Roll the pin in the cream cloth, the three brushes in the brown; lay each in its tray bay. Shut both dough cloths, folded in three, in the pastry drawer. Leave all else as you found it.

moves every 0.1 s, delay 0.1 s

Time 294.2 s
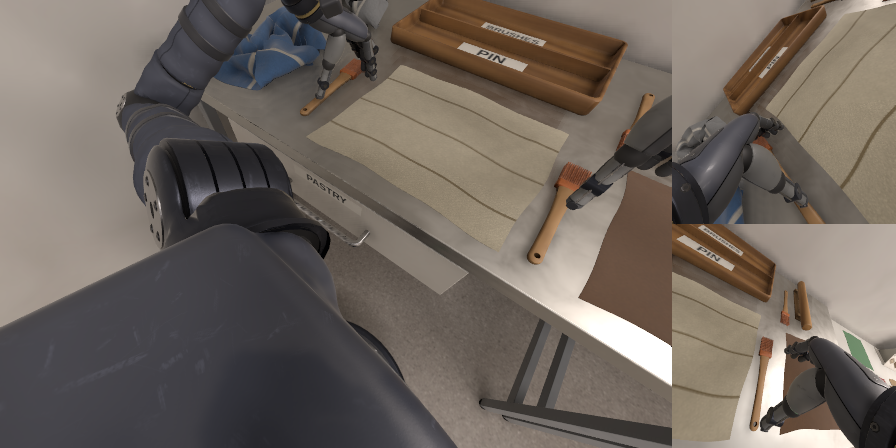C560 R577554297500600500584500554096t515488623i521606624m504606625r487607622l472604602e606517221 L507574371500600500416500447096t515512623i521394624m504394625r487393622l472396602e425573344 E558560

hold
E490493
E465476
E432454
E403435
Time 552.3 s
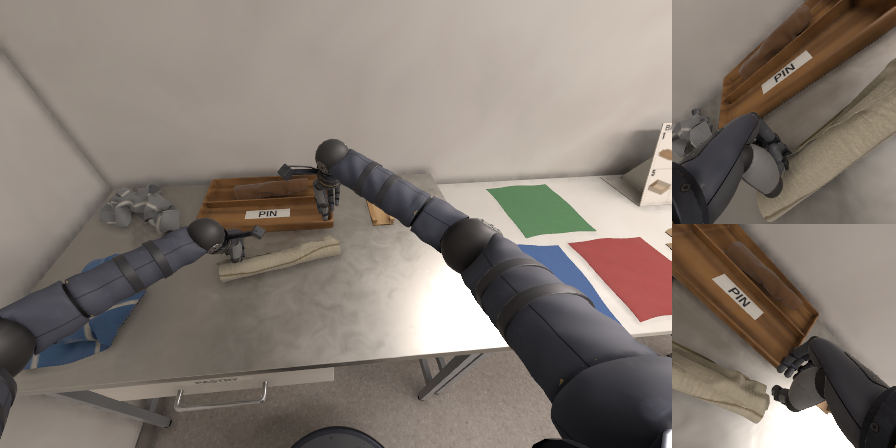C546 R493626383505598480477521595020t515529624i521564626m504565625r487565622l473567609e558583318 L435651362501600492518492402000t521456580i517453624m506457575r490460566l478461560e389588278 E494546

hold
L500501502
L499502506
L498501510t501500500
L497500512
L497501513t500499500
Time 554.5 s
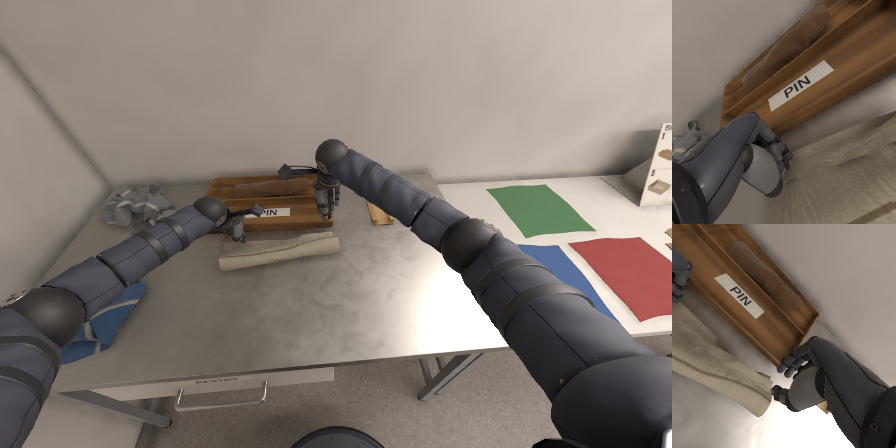C546 R493626383505598480477521595020t515529624i521564626m504565625r487565622l473567609e558583318 L430652381501600492518492402000t521456580i518454624m506457574r490460566l478461560e399588289 E494546

Li498492502
L500502500
R507499499502499500500 L500496500i498491502
R516496497504498501500e525502498 L500489499m501500500
R528494493506496502500 L501480498i499497501m500501500
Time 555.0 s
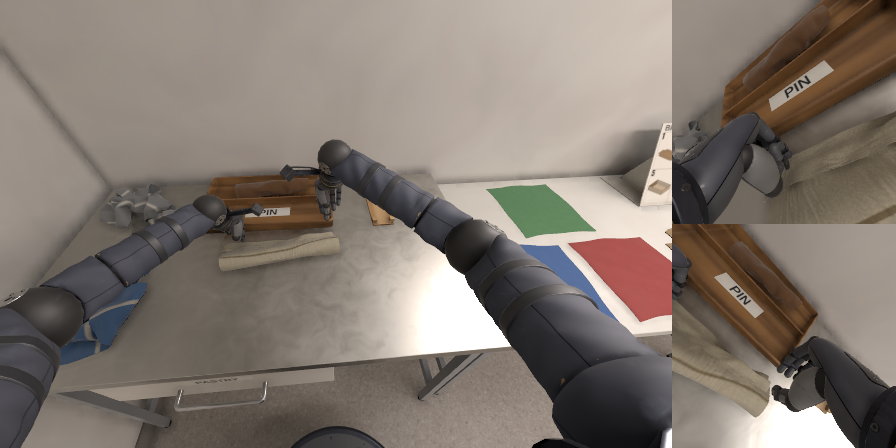C546 R496625383505598482476519595020t515529624i521564626m504565625r487565622l473567609e560584318 L430650381501600492518492402000t521456580i517450625m506456575r490460566l478461560e399588288 E494546

R538493489508495503500 L501474497i500501500
R543494487508494503500 L503474496i500502499
R542496486507492503500 L505478495
R541498486506491503500 L508483494501500500500i500501500
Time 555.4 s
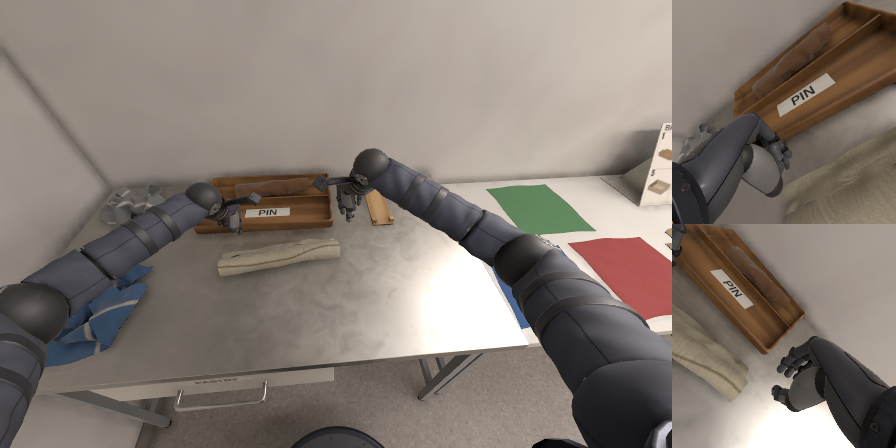C546 R512623379502600494468506594020t515529624i521564626m504565625r487565622l473567609e580587313 L431640380501600492518492402000t521456580i517452625m506456575r490460566l478461560e396584288 E494546

R540499485505492503500 L512485494
R541499483505492503500 L518487492501499500500
R541499482505491502500 L521489490i500501500
R534499484505493502500e537492473 L520493491e502497503
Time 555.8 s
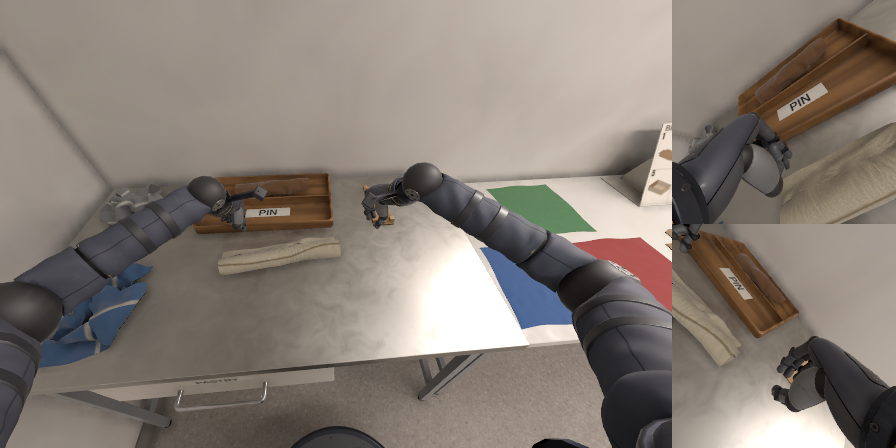C546 R530622372498600503456496590020t515529624i521564626m504565625r487565622l473567609e602589301 L437634376501600494519494402000t521456580i517451625m506457575r490460566l478461560e395583288 E494546

R524499488503495502500 L516496494
R512500493501497501500 L508499497500500500500
R503500498 L502501499
hold
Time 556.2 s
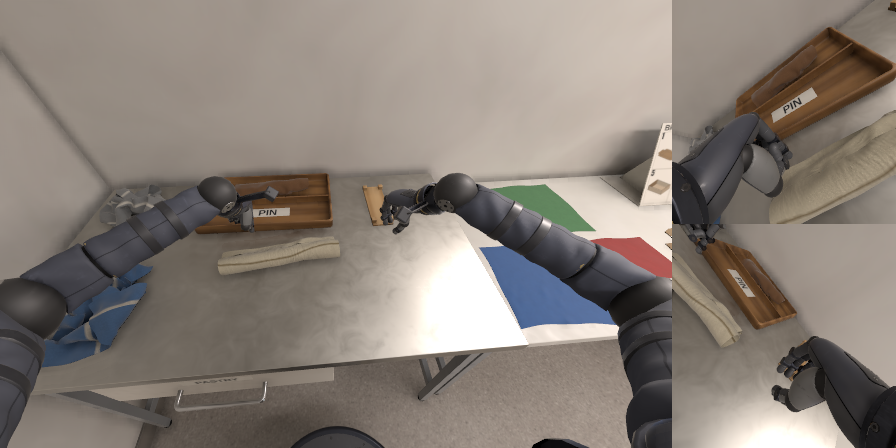C546 R538622368496600507450491586020t515529624i521564626m504565625r487565622l473567609e614586292 L443632374501600494519494402000t521456580i517453624m506457575r490460566l478461560e396582289 E494546

hold
hold
Lt500500505i499493502m500500502r500500501
Lt499505523i499478504m499497517r500501510l500501503
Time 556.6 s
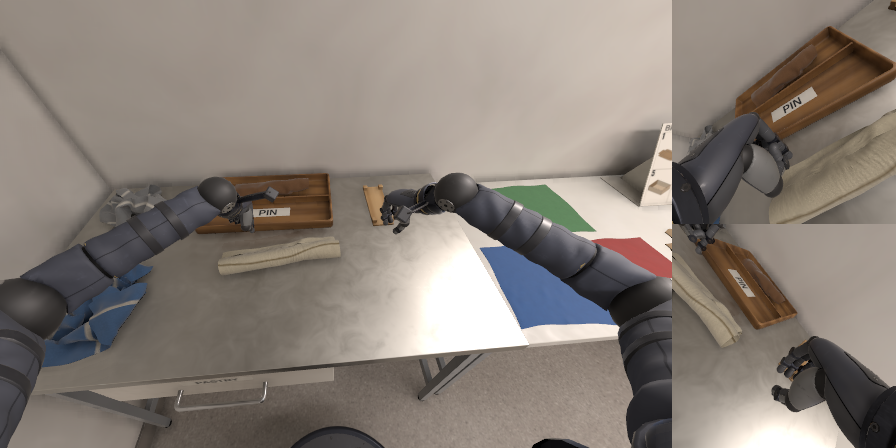C546 R538622368496600507450492586020t515529624i521564626m504565625r487565622l473567609e614586292 L443633374501600494519494402000t521456580i517453624m506457575r490460566l478461560e396583289 E494546

R500500500 Lt496526541i500458504m498477541r499496532l501502521
Lt495549537i503455500m498456545r498464552l498481544
Lt496550519i503465497m499447531r498437544l492447542
Lt498531503r499439521l493440522
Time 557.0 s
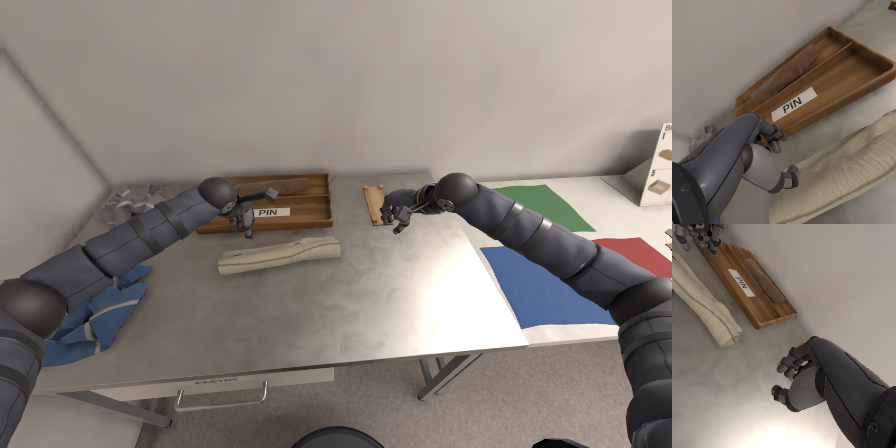C546 R539622368496600507450492586020t515529624i521564626m504565625r487565622l473567609e614586292 L443633374501600494519494402057t516490625i518409628m504426621r489443612l476456595e396583289 E494546

Lt499513498i502490497m500480500r499470502l498458501
Lt499505499i502494498m500489499r500488498l501481494
Ll501492496
Lt500498501i501500500m500504500r500501499l500502501
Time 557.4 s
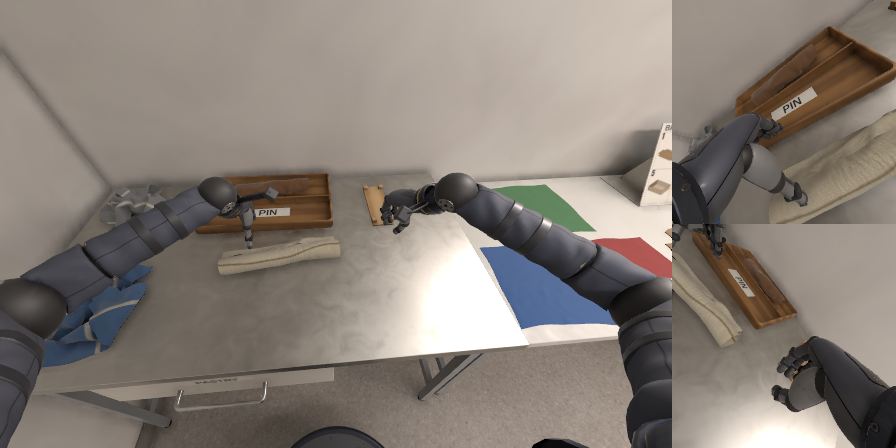C546 R539622368496600507450492586020t515529624i521564626m504565625r487565622l473567609e614586292 L443633374501600494519494402096t515511623i521398625m504395625r488396622l473401605e396583289 E494546

R500500500 L505500497t500489501i500509500m500512500r500511500l500509504
L512500494t500485501i500510500m500512500r500511500l500510504
L521501491500499500500i500509499m500512500r500512500l500504502
L528501489i500507499m500505500r500509500l500503501
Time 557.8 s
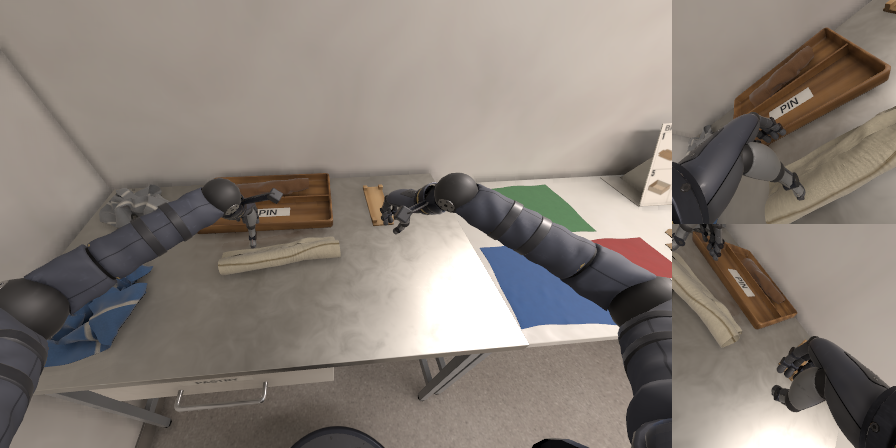C546 R539622368496600507450492586020t515529624i521564626m504565625r487565622l473567609e614586292 L446633372501600494519494402079t515501624i521407626m504406625r488405622l473410609e397583289 E494546

L531501487499499500500i500504500m500505500r500505500
L530500487t500498498i500504500m500503500r500503500
L525500489t501500500i500504500m500504500
L519500492t500499500i500501500m500501500l499498499
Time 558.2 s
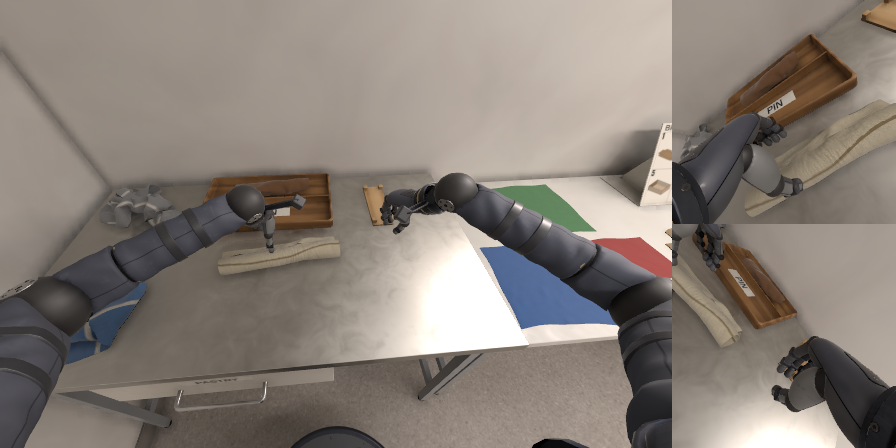C546 R538622368496600507450492586020t515529624i521564626m504565625r487565622l473567609e614586292 L459633367501600494521494402066t515495624i521413625m504413625r488412622l473413610e402586292 E494546

L510501495t500494500i500503500m500501500
Lt500485499i500506500m500503500
L500500500500499500500t500499500i500499500m500499500l500498499
Lm500499500
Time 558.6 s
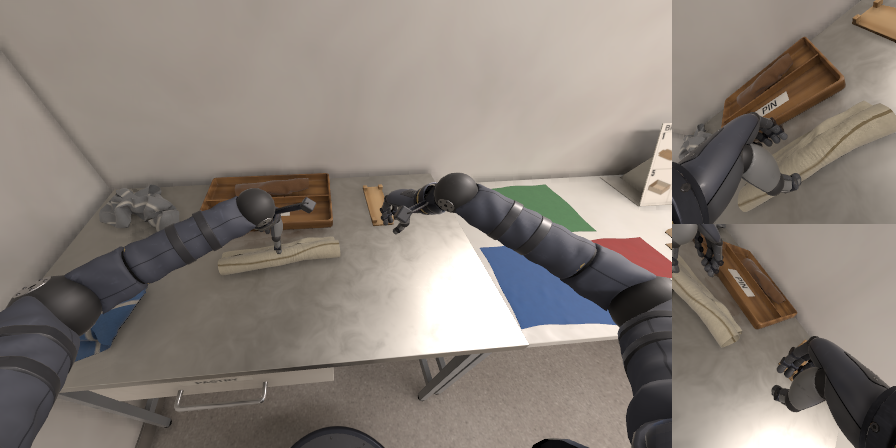C546 R538622368496600507450492586020t515529624i521564626m504565625r487565622l473567609e614586292 L463633365501600494521493402054t515486624i521418625m504415625r488413622l473414610e404587293 E494546

L500499500500500500500l500498499
Ll500498499
hold
Ll499498499
Lt500498500i500503500m500502500r500502500l498495499
L500503499t500496500m500501500r500503500l498497498
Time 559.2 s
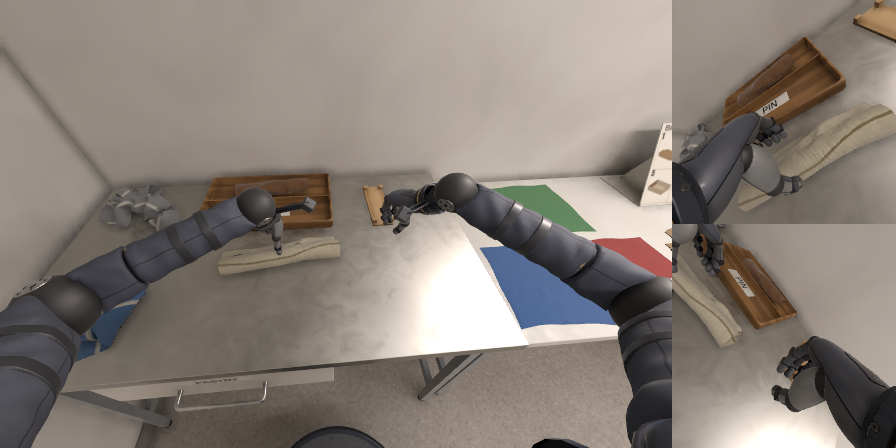C546 R539622368496600507450492586020t515529624i521564626m504565625r487565622l473567609e614586292 L463633365501600494521493402063t515492625i521414625m504414625r488413622l474417611e404587293 E494546

L500506497t500499500i500502500m500502500r500501500l499496499e498500499
L500511495t500495500i500503500m500502500r500502500l500500499e498502498
L500513495501499500500t500500499i501500500
L500515495i500499500
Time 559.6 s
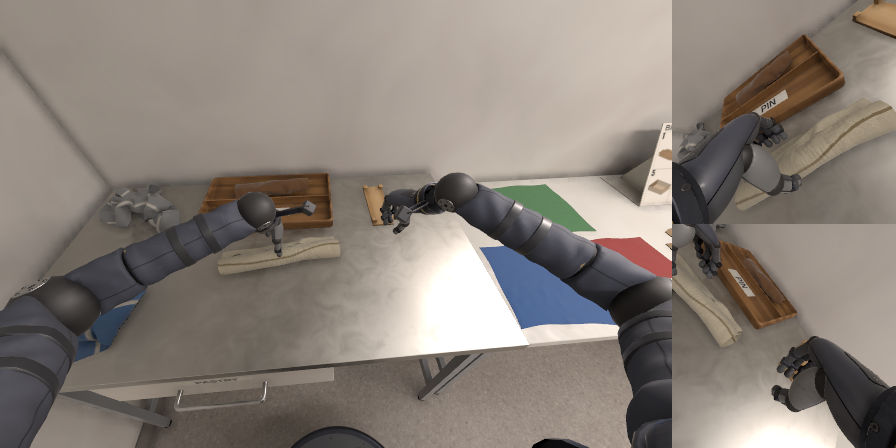C546 R538622368496600507450492586020t515529624i521564626m504565625r487565622l473567609e614586292 L463636364501600494521494402058t515489625i521417625m504416625r488415622l472413610e404587292 E494546

L500516496501499500500t500502500i500499500
L500516498
L500516499
L500515500501500500500
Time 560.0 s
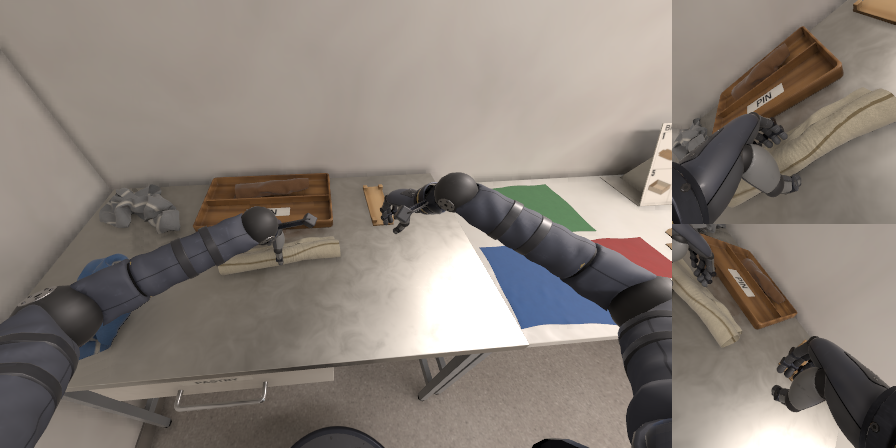C546 R539622368496600507450492586020t515529624i521564626m504565625r487565622l473567609e614586292 L463643363501600495523495403058t515490624i521417625m504417625r488416622l473414609e404591290 E494546

L500516500
L500514500501500500500
L500510500
L500505499
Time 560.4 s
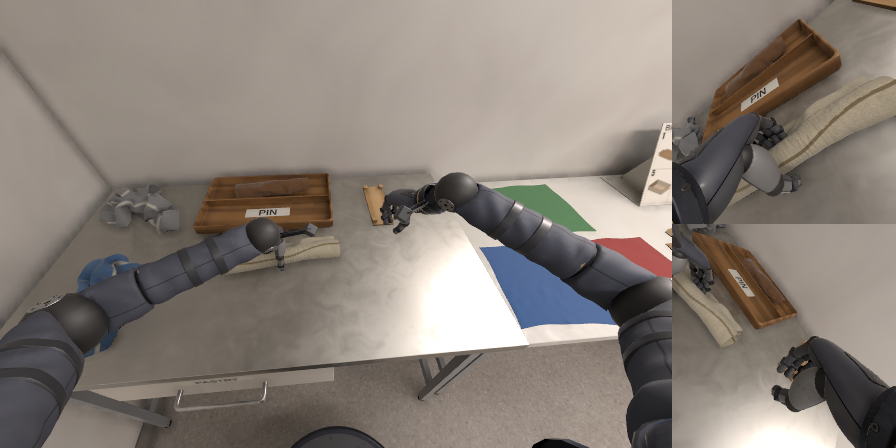C546 R539622368496600507450492586020t515529624i521564626m504565625r487565622l473567609e614586292 L463649363501600496523496403058t515490624i521417625m504417625r488416622l473414609e405594289 E494546

L500502499
hold
hold
Lr499500500
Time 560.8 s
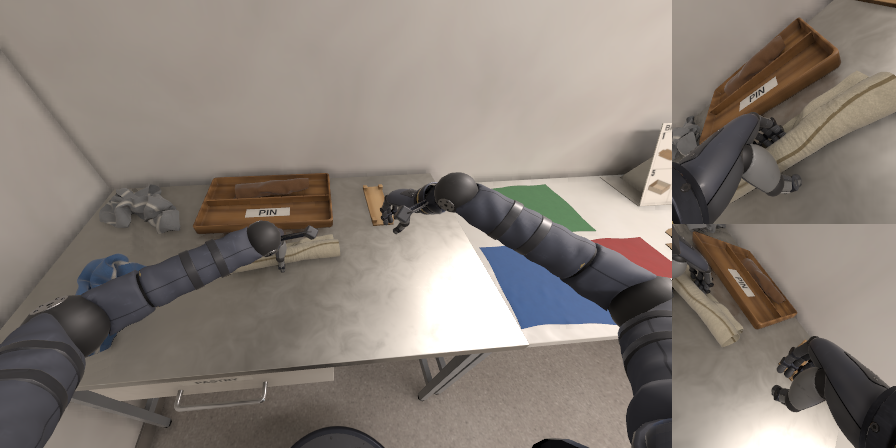C546 R539622368496600507450492586020t515529624i521564626m504565625r487565622l473567609e614586292 L463650363501600497523496403058t515490624i521417625m504417625r488416622l473414609e405594289 E494546

Lt500497500i500503500m500502500r499502500l500503500
Lt500495500i500505500m500505500r500505500l500505500
Li500505500r500505500l500505500
Lt500496500i500505500m500505500r500505500l500505500
Lt500496500i500505500m500505500r500505500l500505500
